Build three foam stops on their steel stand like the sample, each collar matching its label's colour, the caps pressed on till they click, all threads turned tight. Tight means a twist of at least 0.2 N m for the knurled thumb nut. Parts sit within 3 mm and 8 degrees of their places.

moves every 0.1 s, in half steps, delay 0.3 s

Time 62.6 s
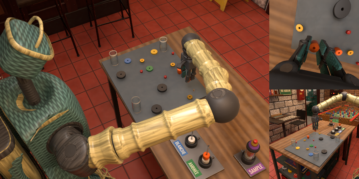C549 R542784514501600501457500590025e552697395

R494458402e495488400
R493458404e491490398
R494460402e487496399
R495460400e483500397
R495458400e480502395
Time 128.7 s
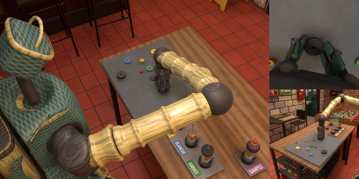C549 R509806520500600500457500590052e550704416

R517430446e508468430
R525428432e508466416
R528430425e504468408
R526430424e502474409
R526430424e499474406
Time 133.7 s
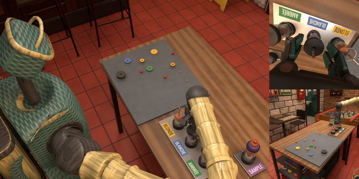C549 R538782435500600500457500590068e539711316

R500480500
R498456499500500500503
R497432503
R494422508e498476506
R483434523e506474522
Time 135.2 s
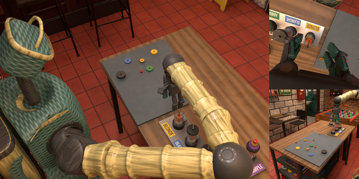C549 R512764469501600499457501590071e547688353

R437534582e503490614
R437538582e499496615
R437536582e494500615
R437536582e491506613
R439536582e484506613
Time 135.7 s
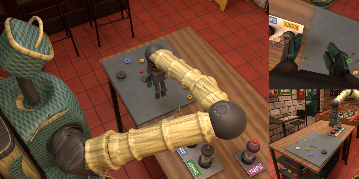C549 R495772491501600499457501590071e548683386

R439538582e478508612
R437536582e475512609
R437538582e472516606
R439536582e469520602
R439536582e466524601
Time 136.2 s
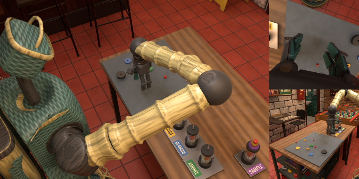C549 R480781512501600499457501590071e543685418

R439536582502500501500e461524596
R437536580e459526591
R439536581e455528590
R448534571e456526577
R455532559e462524562
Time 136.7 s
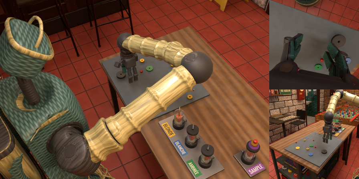C549 R461792536500600499457501590071e532691446

R469524541e476520540
R480520526
R489514515
R494508508
R498504504502500501500
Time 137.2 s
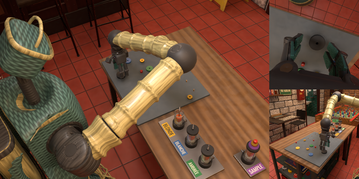C549 R452799548500600499457501590071e523697462

hold
hold
hold
R501512498
R502524496
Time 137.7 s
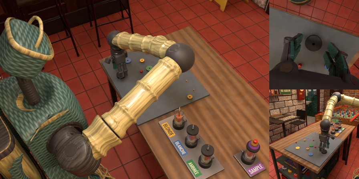C549 R452800549500600500457500590071e522698463

R501524498
R498520499e503516503
R498514499
R500508500
hold
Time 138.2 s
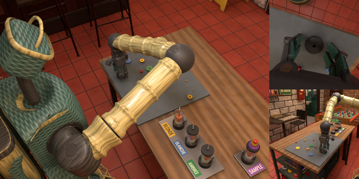C549 R452805548500600500457500590071e523700463

R500500500
R500500500500500500472
hold
hold
hold
hold
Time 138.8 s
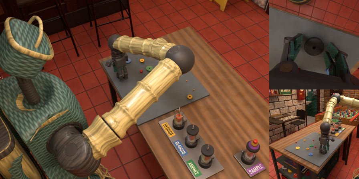C549 R452806549500600500457500590067e523701464

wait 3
R505480493500500500490
R513460484
R531450463e529470452
R549452443e543472431
R561454428e550468415
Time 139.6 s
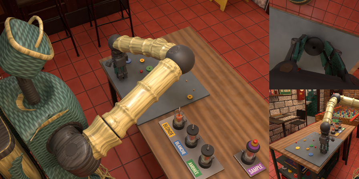C549 R453801547500600500457500590050e524698461

R566454422e549468406
R567456420e547472400
R566458422e543476401
R568458423e538476397
R566458422e535480393
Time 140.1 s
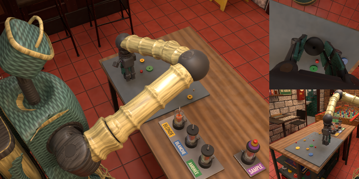C549 R467790530500600501457499590050e537690438

R567456420e529484391
R567456420e527486387
R566458422498500499500e523490386
R566458422e516492387
R568458423e510494387
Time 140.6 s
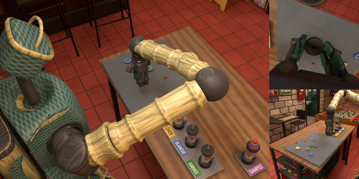C549 R485779509500600501457499590050e546685407

R569458421e506498385
R566458422e503502386
R566458422e498508388
R569464421e495516391
R569472421e492520392
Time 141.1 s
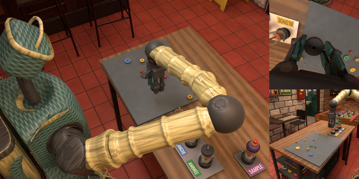C549 R504767487500600501457499590050e549684375

R565486425e491524405
R554502436e492528423
R538516457
R520522478
R508520491
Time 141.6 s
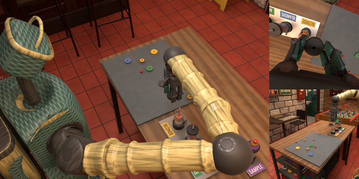C549 R523761464499600501457499590050e547690347

R502512496
hold
R500502500
hold
hold
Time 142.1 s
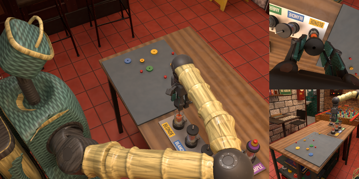C549 R525765461500600500457500590050e546693344

R500504500
R500512500
R499522502
R499530502
R499544502e507518503
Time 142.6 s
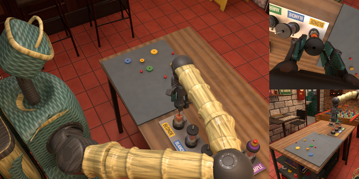C549 R526766461500600500457500590050e547693344

R500552500e508526506
R500546500e508524508
R500532500
R499520502
R499514502
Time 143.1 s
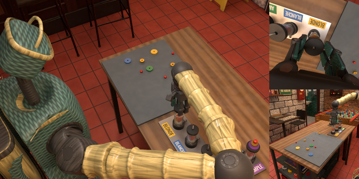C549 R526778461500600500457500590050e548698345

R499508502
hold
hold
R500504500500500500517
hold
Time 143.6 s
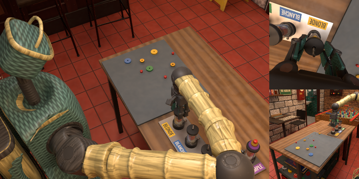C549 R526781461500600500457500590050e549699346

hold
hold
hold
hold
R499478502
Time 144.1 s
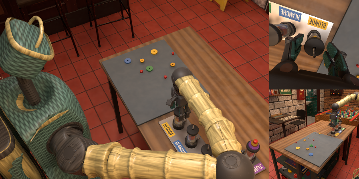C549 R526782461500600500457500590068e549699346

R499456502498500499490
R497432503e492476492
R495422507500500500500
R492434523
R486456544
R475482574e510470578
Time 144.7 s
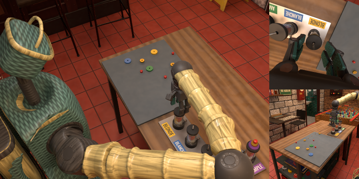C549 R526769462500600500457500590058e547694345

R469502593e513478606
R466520599e512484614
R467532597e508492614
R467540597e505498611
R468542595e502504607
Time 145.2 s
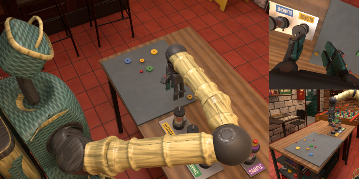C549 R518765484500600499457501590058e549687367

R466542594e497508608
R466544594e496516607
R468544595e490516605
R469544593e486520603
R469542593e483524601
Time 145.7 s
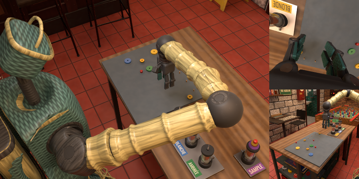C549 R511776507500600499457501590058e549688398

R468542595e479526600
R468544595e475530598
R469542593e471530594
R469544593e467532592
R470542591e465532587
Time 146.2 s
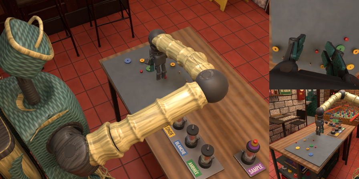C549 R502787533500600499457501590058e543694426

R472540581e467534577
R478536567e471530562
R487528546e479524543
R492522529
R496516515
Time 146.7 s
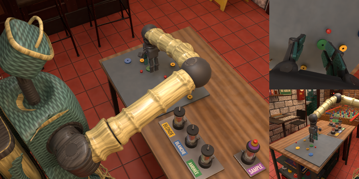C549 R494799557500600499457501590058e534703449

R496510509
R498504504
hold
hold
hold
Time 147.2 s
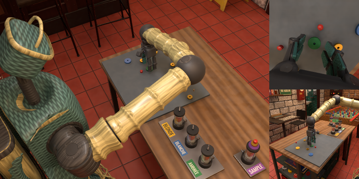C549 R493802561500600500457500590058e532706454

hold
hold
R501500498
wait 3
R500510500
R498522499
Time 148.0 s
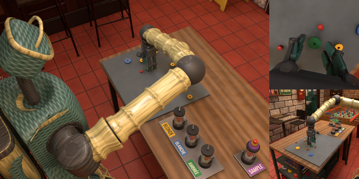C549 R493802560500600500457500590058e532706453

R498524499
R500518500e501514503
R500512500e502512501
R500508500e502508501
hold
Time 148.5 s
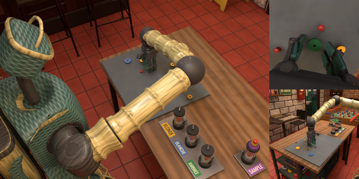C549 R493806560500600500457500590058e532708454

hold
hold
R500500500500500500473
hold
hold
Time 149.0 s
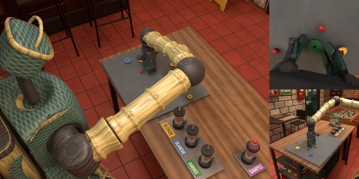C549 R493807560500600500457500590058e532709454

hold
hold
hold
R500500500500500500490
hold
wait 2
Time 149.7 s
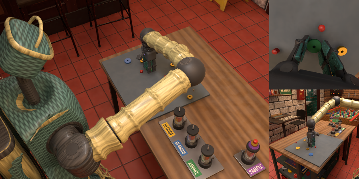C549 R493807560500600500457500590038e532709454

hold
R500480500
R501458494
R507442479e509466473
R513442460e522470455
R526446435e533468434
R534458416e537464418
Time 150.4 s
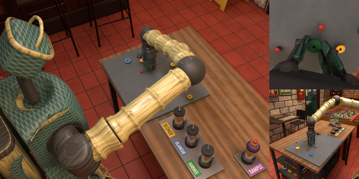C549 R493801559500600500457500590038e533704451

R535460408e537466409
R536462407e533468408
R537462405e532474405
R536464407e528478403
R536464407e525482402
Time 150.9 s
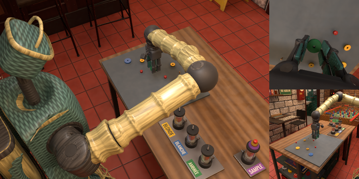C549 R501788539500600501457499590038e542695429

R536462407e520482398
R536460407e516482396
R537462405e512484396
R536462407e508488395
R538462407e505494393
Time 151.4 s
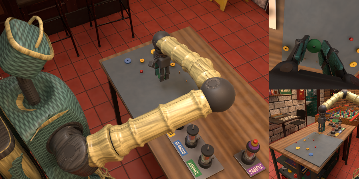C549 R511778514500600501457499590038e549689401

R536464407e500498393
R535462408e496498394
R536464407e493504395
R537470405e490512391
R537482403e487522392
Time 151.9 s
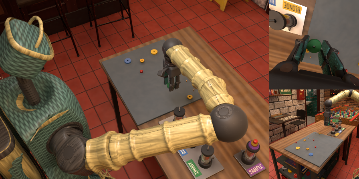C549 R520768488500600501457499590038e550688370

R539492399e483528393
R540496402498500499500e479532391
R538498401e475538391
R538500401e471542396
R538500401e467548399
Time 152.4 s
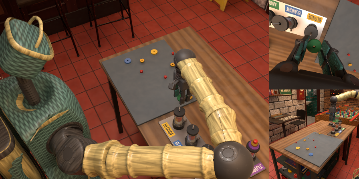C549 R532762459500600501457499590038e545694340

R538502401e463550404
R538500401e460554406
R538500401e456556414
R537502403e453558417
R533504412e457558432
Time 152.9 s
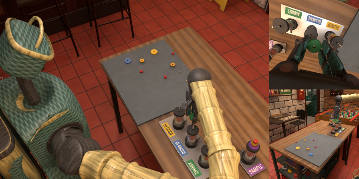C549 R542762432500600501457499590038e536708311

R528510429
R520518454
R510522476
R505518489
R502512496
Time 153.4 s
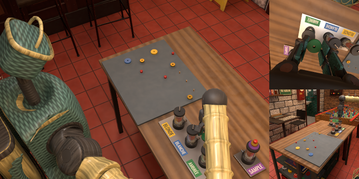C549 R550764412500600501457499590038e525722294

hold
R498500499
hold
hold
hold
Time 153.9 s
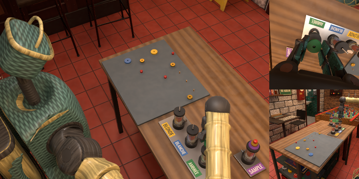C549 R551767409500600500457500590038e524723293

hold
R498498504
hold
hold
hold
R498506499
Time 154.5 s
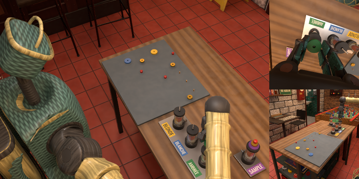C549 R550767409500600500457500590038e524723293

R500514500
R499522502
R499526502
R499536502
R499538502
R499532502
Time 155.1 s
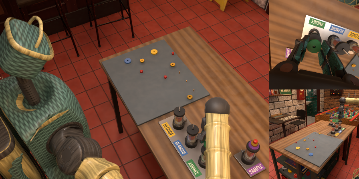C549 R550770409500600500457500590038e524724293

R499520502
hold
R499504502
hold
hold
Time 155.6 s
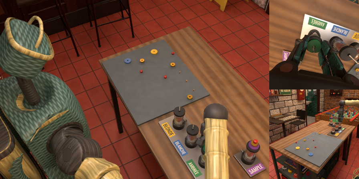C549 R550778409500600500457500590038e524725292

R499504502500500500518
hold
hold
hold
hold
hold
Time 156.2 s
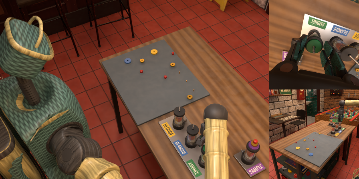C549 R551779409500600500457500590056e524725292

hold
R500480500
R497458501500500500503
R495438507
R492432514
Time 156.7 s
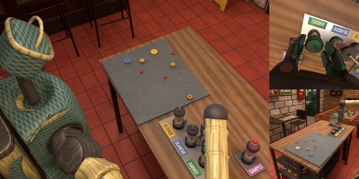C549 R551776409500600500457500590056e524725292

R480448537
R468470560
R459488580
R452498592
R447500597e547444588
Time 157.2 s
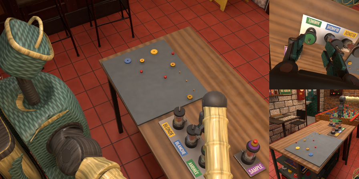C549 R545763419500600500457500590059e528717299

R447500597e544448591
R448500595e539448597
R448500595e535450600
R448500595e531456605
R449500598e527454610
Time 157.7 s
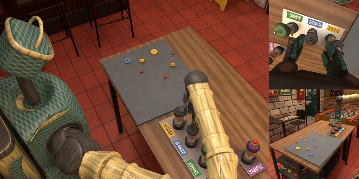C549 R532763445500600499457501590059e540701323

R449502598e522458612
R447502597e517464612
R448508595e513472612
R448516595e510478613
R451526594e508486614
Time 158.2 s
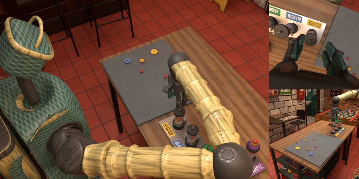C549 R518763471500600499457501590059e547688353

R451530594e503492615
R452532591e498496612
R452532591e494498611
R452534592e491506613
R452532592e486508609
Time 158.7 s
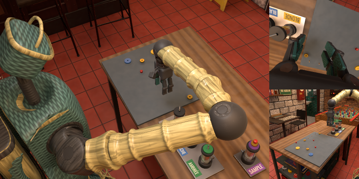C549 R506769494500600499457501590059e549684385

R452532592e482512608
R452532591e478516606
R452534592e475520605
R452534592e469520602
R452532592e466522599
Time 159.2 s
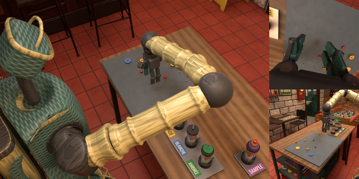C549 R492779521500600499457501590059e544686416

R452532592e463526597
R452532592e460528594
R454532591e457530590
R452532592e453532589
R452532592e448532586
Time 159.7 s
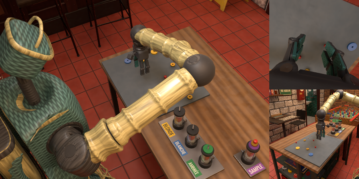C549 R480787544500600499457501590059e534693444

R452534592e445536583
R455534590e445540579
R462530579e447534569
R468526565e455530555
R478522547
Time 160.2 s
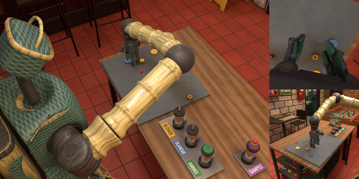C549 R466797571500600499457501590059e520702467

R487520529
R495514517
R496508509
R498504504
hold
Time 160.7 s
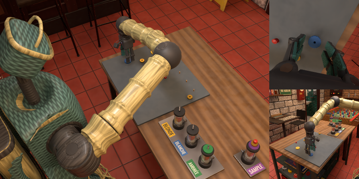C549 R461802580500600499457501590059e511708477

hold
hold
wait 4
R501508494
R499518491
R499520493
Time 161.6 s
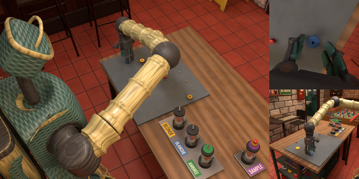C549 R461802581500600500457500590059e511708478

R498516495e504514500
R499512497
R500508500
hold
hold
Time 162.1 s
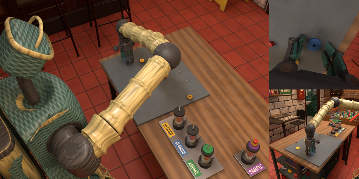C549 R461807579500600500457500590059e512710477

R500500500500500500471
hold
hold
hold
hold
